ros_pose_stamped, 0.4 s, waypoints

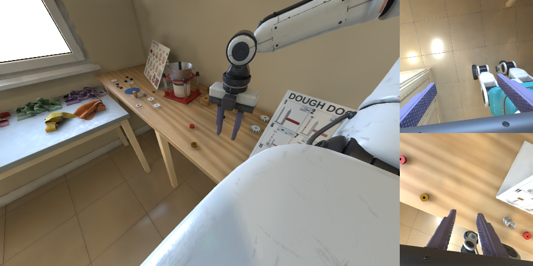R 301 -372 144, 0 0 -100, -97 -26 0, 44. L 256 271 308, 0 0 -100, 0 -100 0, 128. Base. Head -46 43. Camera 127 -59 467, 51 -52 -68, -72 -70 0
right_pose: {position: {x: 0.3010, y: -0.3722, z: 0.1439}, orientation: {x: 0.794, y: -0.608, z: 0.000, w: 0.003}}
right_gripper: {position: 0.0439}
left_pose: {position: {x: 0.2563, y: 0.2707, z: 0.3082}, orientation: {x: 1.000, y: 0.000, z: 0.001, w: 0.000}}
left_gripper: {position: 0.1280}
base: {forward: 0.0000, left: 0.0000, turn_left: 0.000}
head: {pan: -0.798, tilt: 0.750}

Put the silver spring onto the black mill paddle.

right_pose: {position: {x: 0.3016, y: -0.3725, z: 0.1436}, orientation: {x: 0.794, y: -0.608, z: -0.001, w: 0.003}}
left_pose: {position: {x: 0.2569, y: 0.2705, z: 0.3081}, orientation: {x: 1.000, y: 0.000, z: 0.000, w: 0.000}}
base: {forward: -0.0954, left: 0.0000, turn_left: 0.003}
head: {pan: -0.797, tilt: 0.750}
